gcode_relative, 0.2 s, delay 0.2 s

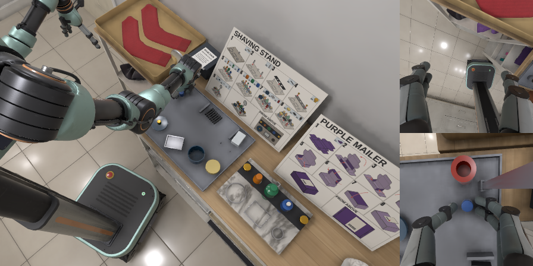R 540 -191 29, 7 24 -97, 95 -32 0, 32, tips 0 -25 146, 12 24 147, -12 24 147. L 491 231 189, 0 0 -100, 0 -100 0, 126, tips 0 75 145, 12 -74 147, -12 -74 147. Base. Camera 6 -569 1032, 36 20 -91, 47 -88 0

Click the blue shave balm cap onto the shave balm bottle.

T1 G91 G1 X0.0 Y0.0 Z0.0 A0.0 B0.0 C0.0 S32.0
